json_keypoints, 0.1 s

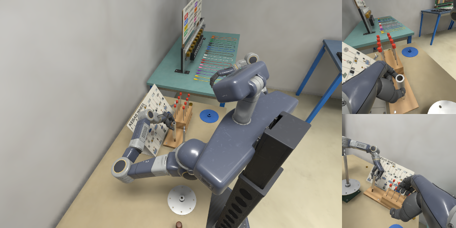R 332 -292 1082, 0 42 -91, 79 55 26, 50, tips 15 14 124, 21 80 125, 4 79 126, -12 80 122, -28 82 109. L 415 4 891, -43 -24 -87, -49 87 0, 7, tips 15 -31 124, 15 -63 125, 7 -44 68, -10 -40 60, -21 -40 54. Base. Camera -149 499 1753, 54 -46 -71, -67 -74 -4
{"right": {"points": [331.8, -341.9, 1191.2, 304.4, -311.0, 1073.2, 360.1, -272.2, 1091.3], "thumb": [14.9, 14.2, 124.5], "index": [21.0, 79.5, 125.2], "middle": [4.0, 79.4, 125.6], "ring": [-12.5, 79.9, 121.7], "little": [-27.6, 81.7, 109.3]}, "left": {"points": [466.3, 32.2, 995.4, 408.0, 15.3, 891.1, 421.1, -8.3, 891.0], "thumb": [14.9, -31.2, 123.9], "index": [15.2, -62.6, 125.4], "middle": [6.6, -43.8, 68.1], "ring": [-9.5, -39.8, 59.9], "little": [-20.9, -39.5, 53.9]}, "base": [0.0, 0.0, 0.000]}

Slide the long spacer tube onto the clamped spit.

{"right": {"points": [331.8, -341.8, 1191.1, 304.6, -310.9, 1073.2, 360.0, -272.3, 1091.2], "thumb": [15.1, 14.2, 124.1], "index": [21.0, 78.8, 125.9], "middle": [4.0, 79.3, 125.6], "ring": [-12.5, 79.5, 121.7]}, "left": {"points": [470.1, 64.3, 1035.4, 414.2, 41.8, 931.2, 424.6, 24.7, 931.2], "thumb": [16.0, -41.0, 121.2], "index": [16.9, -52.5, 122.5], "middle": [6.6, -43.8, 65.5], "ring": [-9.6, -39.9, 58.6], "little": [-20.7, -39.7, 52.6]}, "base": [-0.1, 0.0, 0.000]}
